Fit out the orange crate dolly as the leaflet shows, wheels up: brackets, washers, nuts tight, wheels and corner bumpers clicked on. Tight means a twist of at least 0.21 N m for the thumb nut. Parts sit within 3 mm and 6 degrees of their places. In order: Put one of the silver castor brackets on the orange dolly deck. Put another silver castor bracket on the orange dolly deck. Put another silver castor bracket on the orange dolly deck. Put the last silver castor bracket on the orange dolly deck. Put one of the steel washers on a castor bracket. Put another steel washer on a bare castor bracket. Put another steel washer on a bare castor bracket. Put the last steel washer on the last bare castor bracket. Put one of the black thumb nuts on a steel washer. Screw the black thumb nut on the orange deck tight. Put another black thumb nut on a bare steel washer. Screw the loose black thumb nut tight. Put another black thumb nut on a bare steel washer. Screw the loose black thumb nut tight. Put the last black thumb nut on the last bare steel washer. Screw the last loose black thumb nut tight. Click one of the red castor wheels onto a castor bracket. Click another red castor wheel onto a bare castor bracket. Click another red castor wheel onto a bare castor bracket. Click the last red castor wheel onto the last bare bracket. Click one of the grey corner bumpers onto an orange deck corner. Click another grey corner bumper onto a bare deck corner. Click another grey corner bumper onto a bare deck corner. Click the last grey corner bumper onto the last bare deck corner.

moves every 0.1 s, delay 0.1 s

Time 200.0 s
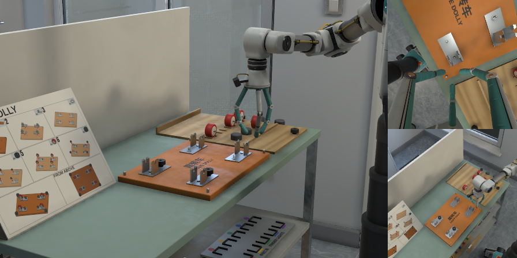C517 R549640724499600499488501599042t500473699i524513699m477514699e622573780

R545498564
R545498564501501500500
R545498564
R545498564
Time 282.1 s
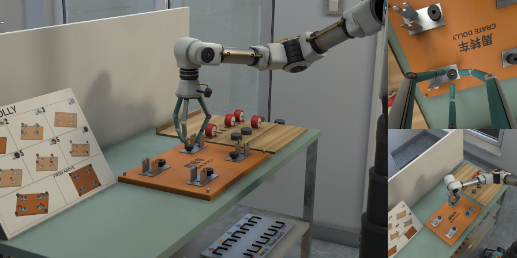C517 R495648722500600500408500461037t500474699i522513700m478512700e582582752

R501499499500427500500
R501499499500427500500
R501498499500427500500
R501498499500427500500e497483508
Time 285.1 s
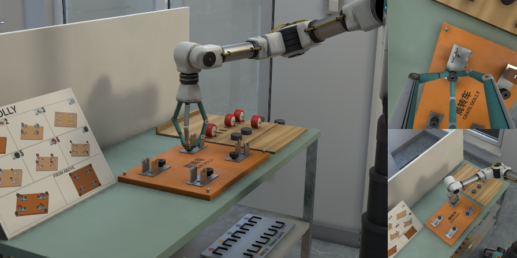C517 R495652721500600500578500437022t500483698i515510699m486510699e580572757

R501501499501530500500m526481488
R501501499501532500500
R501501499500532500500
R501501499500532500500
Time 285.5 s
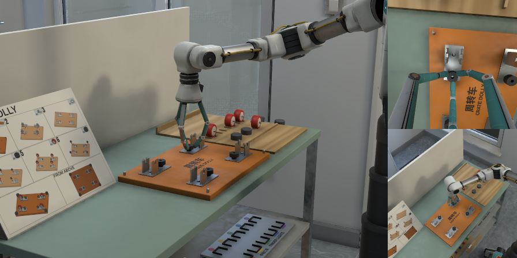C517 R495652721500600500556500417022t500483698i516509699m486510699e580574757

R501501499500532500500e501504498
R501501499500532500500
R501501499500532500500i472484488m525480488
R501501499500532500500
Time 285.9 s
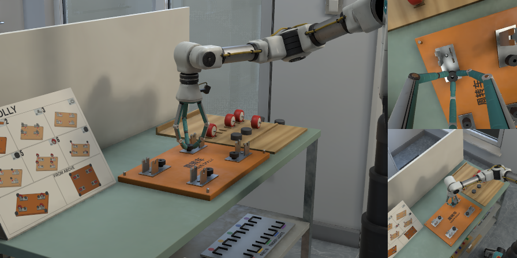C517 R495652721500600500524500403022t500483698i516509699m486510699e581575756

R501501499500532500500
R501501499500532500500
R501501499501533500500
R501501499501533500500i472486488m524479488
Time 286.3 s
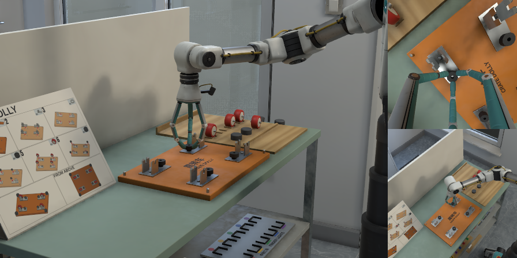C517 R495652721500600499490499401022t500482698i516508699m486510699e581577755

R501501499500533499500
R501501499500532500500
R502501499500532500500i470488488m522478488
R502501499500532500500
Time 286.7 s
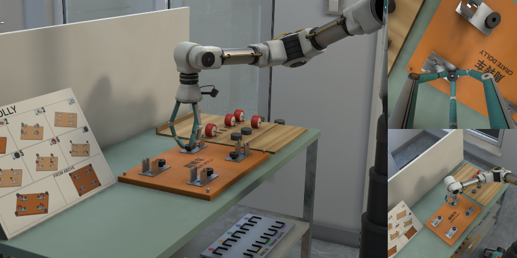C517 R495652721500600500456500410022t500482698i517507699m487510699e581580754

R502501499500533500500i469489488m521476488
R502501499500533499500
R502501499500532500500e500505497
R502501498500526500500i468491488m519474488
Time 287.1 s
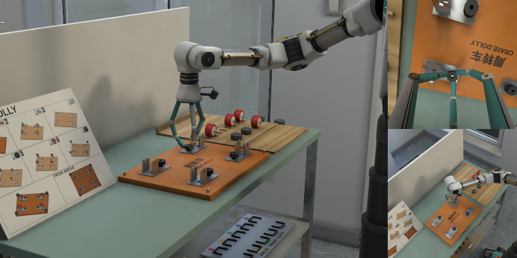C517 R495652722500600500428499431022t500482698i517507699m488511699e582582753

R502501498500520500500
R502501498500515500500
R502501498500513499500i467493487m517472488
R502501498500512499500
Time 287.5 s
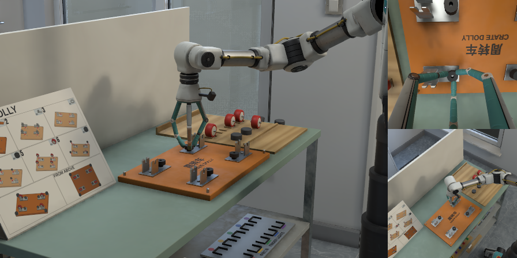C517 R495652722499600500414499450023t500482698i518505699m488511699e582583752

R501501497500512500500t501519494i465494487m520480489
R501501496500512500500t501518494m521483489
R501499498500497500500t501518494i464495487m521484490
hold
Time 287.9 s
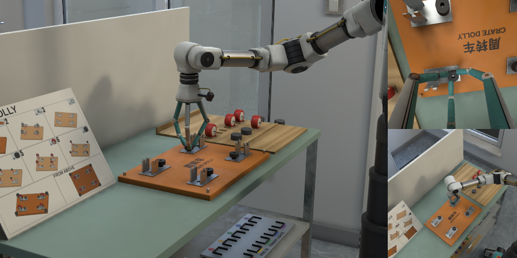C517 R495652722500600500408500461022t500484698i519506699m486504698e582584752

R500499498
Rt501517495i464494487m522484490
Rt501517495m523485490
R500499498500497500500t500509498i482495495m512492496
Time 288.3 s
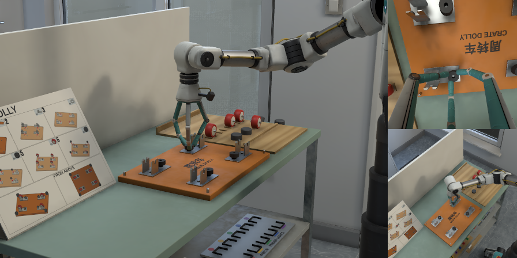C517 R495652722500600499411500455021t500484698i519507699m486504698e582583752

R500499498500491500500t500500499i500499500m500499500
R500499498500488500500t500499500i501501500m499500500
Rt500499500m499501500
R501493498t500499500i501502500m499501500
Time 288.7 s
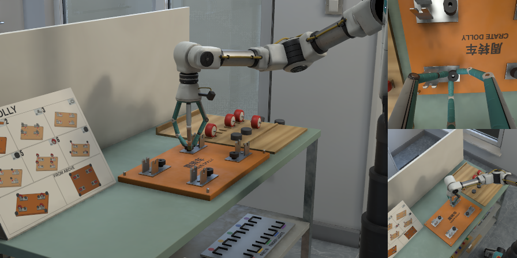C517 R495652722500600499414500448025t500482698i521507700m484504699e582583752

R501482499t500498500i502501500m498502500
R503470504501498501500t500497500i503502500m497503500
R507463514501495501500t500497500i501502500m496503500
R513465530501491500500t500495500i502503500m495505500
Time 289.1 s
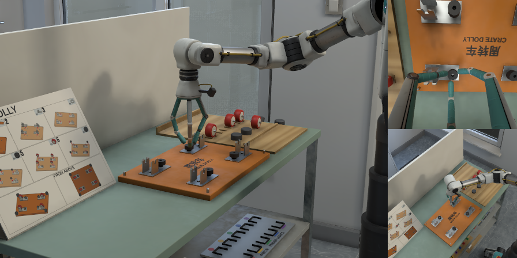C517 R495648722500600499417500445030t500479698i523509700m482507699e582581753

R519474546500487500500t500494501i502504500m494506500
R524485558500484500500t500494501
R528493564500482500500
R529497566500480500500m499502500
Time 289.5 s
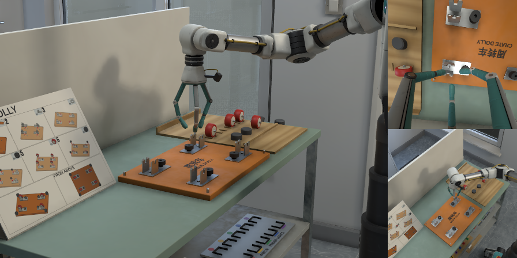C517 R500639735500600500424500435043t500472699i525514700m475513699e588576762

R529498567500480500500
R527499566501480500500
R526499564501481500500e530482523
R522502553501484500500
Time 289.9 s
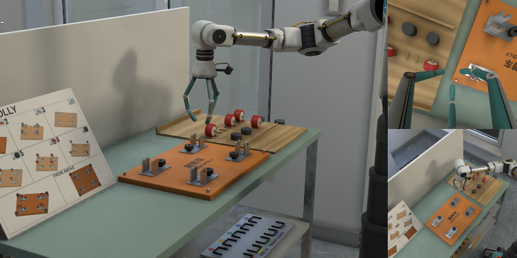C517 R508639757499600500440499420046t500471699i525514700m474515699e599572772

R516508538500489500500
R510510521500494500500
R505508509
R503503502501499500500
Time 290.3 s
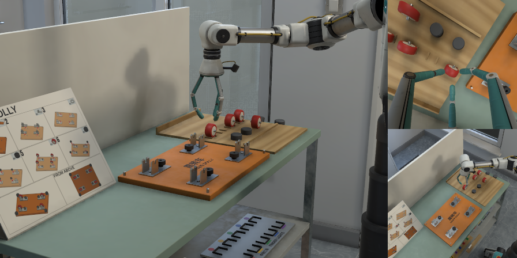C517 R513641771499600499452499412046t500471699i525514700m474515699e606568776

hold
R501499499
hold
hold
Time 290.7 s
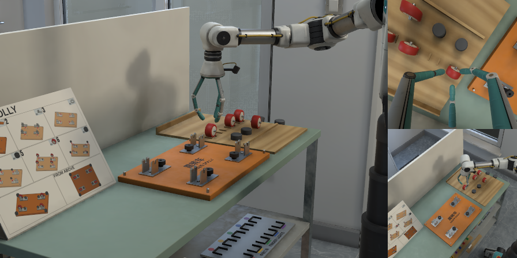C517 R514642772499600500453500412046t500471699i525514700m474515699e607569777

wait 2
R501505499
R501511499500499499500
R501516499
R501515499
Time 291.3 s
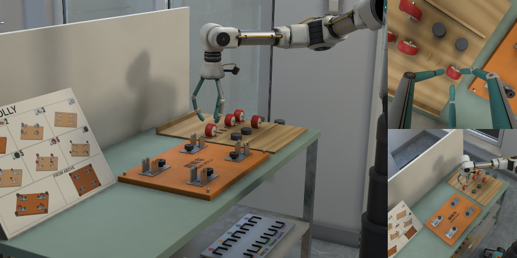C517 R514644772500600500453500412046t500471699i525514700m474515699e606569776

R501510499
hold
hold
hold
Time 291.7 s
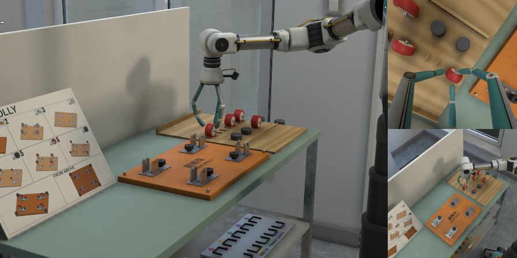C517 R514648772500600500454500411046t500471699i525514700m474515699e606571775

Rt500502500i497499499m502499500
Rt500508500i492496499m507496500
Rt500511500i490495500m510495500
Rt500501500i499499500m501499500
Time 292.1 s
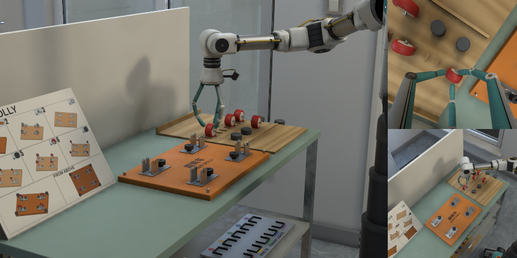C517 R514648772500600500454500411035t500477699i520512699m479512699e606571775

Rt500506498i492495498m508495498
Rt500511496i485491494m515491495
Rt500517495i479488493m521488493
Ri480491493
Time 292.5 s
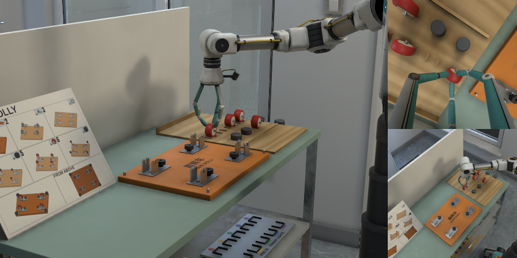C517 R514648772500600500454500411021t500486697i516506698m483507698e606571775

Rt500508498i479493493m520493493
hold
R500497498m521493493
R500487498m521494493
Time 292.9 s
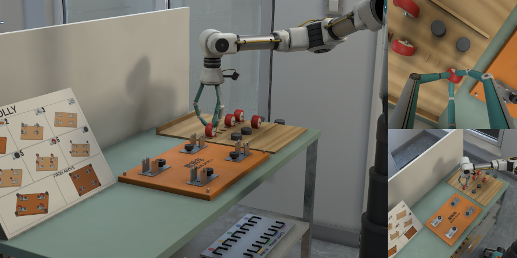C517 R514648773500600500454500411019t500487697i516506698m483507698e606571775

R500475497i479494492
R498461494i478494492m522494492
R496454487t500505498
R489457473i477494492m522494492
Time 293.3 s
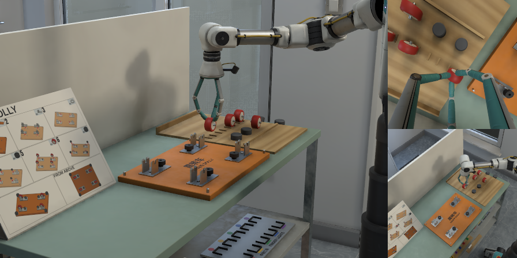C517 R513641772500600500454500411018t500489696i516506698m484507698e606569776

R482465458i477495492m522495492
R475478444t500505499m523495492
R471487436i477496492
R470494432t500504499m522496492
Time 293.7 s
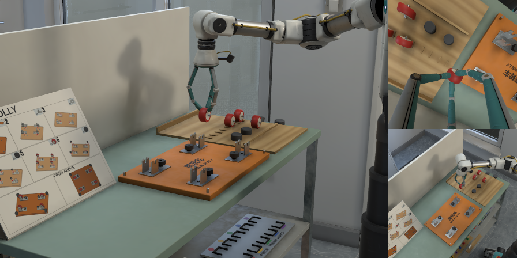C517 R508630759500600500454500411018t500489696i516507698m484507698e599567774

R469497431i478496492e461506472
R470498431i478496492
R470498431t500503499i477496492m523495492
R469498430
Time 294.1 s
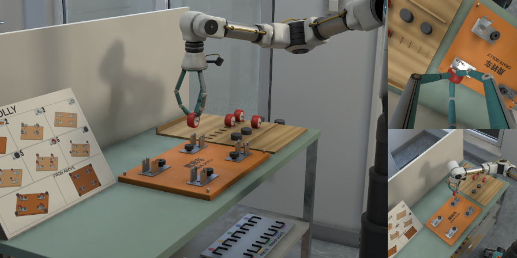C517 R498630737501600500454501411018t500489696i516507698m484508698e587570764

R469498430t500502500i477496492m523496492
R469498430500500501500
R470498431i477497492
R470499431
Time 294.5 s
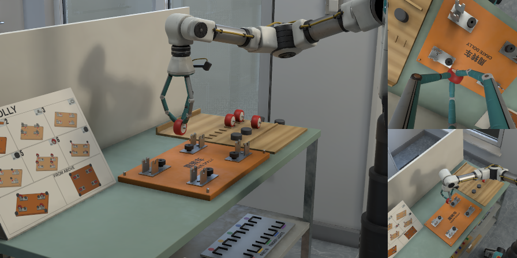C517 R488630715501600500454500411018t500489697i516507698m484508698e573571751

R470499431t500501499m523497492
R469498430t500501500
R470498431i476497492
R471498433
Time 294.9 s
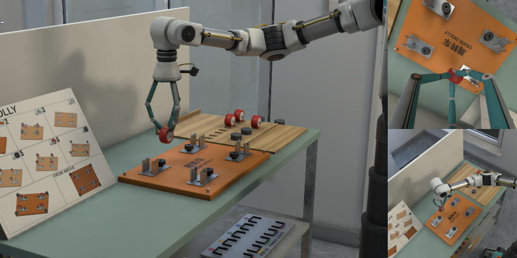C517 R479630693501600500454500411018t500489697i516508698m484509698e562571734

R473500438
R480505452t500500499
R487510468t500499500m524497492
R494510484
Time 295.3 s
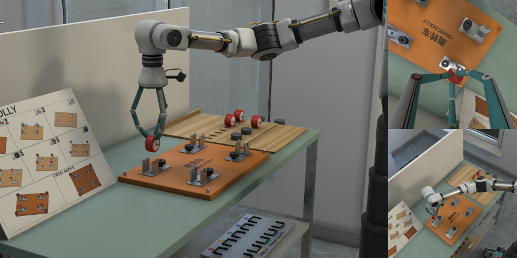C517 R470631674501600500454501411019t500489696i515508698m484509698e553567716

R498506493t500500501
hold
hold
hold
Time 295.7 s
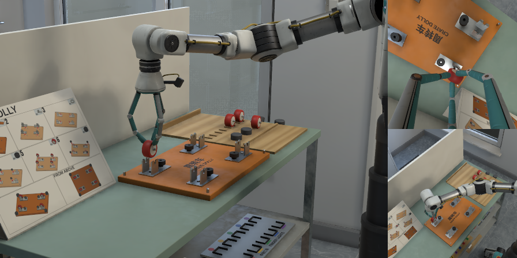C517 R469633672500600500454500411019t500488697i515508698m484509698e552568711

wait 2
R501505499500501500500m523497492e500499500
R501513499500502500500i477497492
R501519499
R502522499m522497493
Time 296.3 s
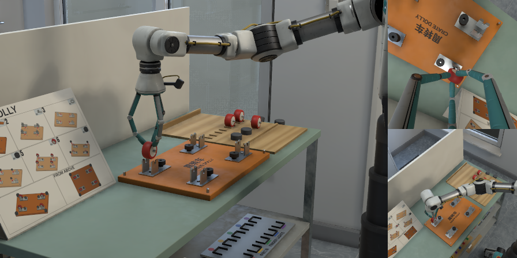C517 R469635672500600500453500412019t500488697i515508698m484509698e553568712

R501520499t500499500
R502517499i478498493
R501510499
Ri484497495m516497495
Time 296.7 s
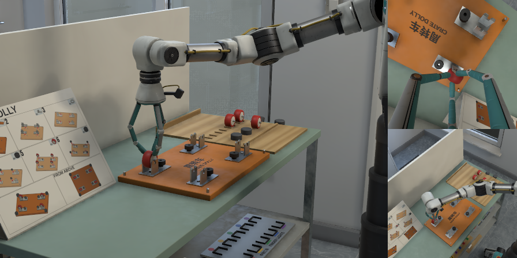C517 R469642672500600500452500412019t500488697i515508698m484509699e553570710

R501501499i494499498m506499498
Ri500501500m499500500
Rt500499500i501501500m499501500
Rt500498500i501501500m499501500
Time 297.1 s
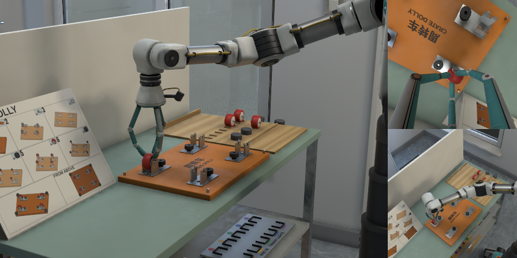C517 R469643672500600500452500412021t500488697i517508699m482509699e553571710

Rt500497500i501502500m499502500
Rt500493501i503503500m497503500
Rt500492501i504503500m496503500
Rt500493502i503502501m498502501
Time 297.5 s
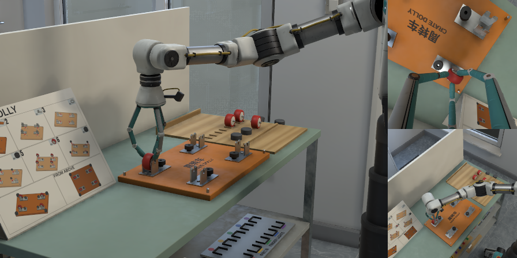C517 R469643672500600500452500412030t500482698i520511699m479511699e554571710

Rm500500501
R501498499t500498501
R501492498t500499500
R500486497t500503500i497499500m503499500
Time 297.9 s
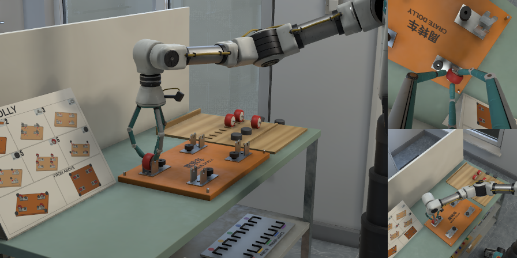C517 R469643672500600500452500412036t500476699i522512700m478512700e554571710

R498484495t500509500i492496500m507496500
R497487493t500512500i489494500m511494500
R498492493t500511500i489494500m511494500
Rt500504499i494497498m506497498
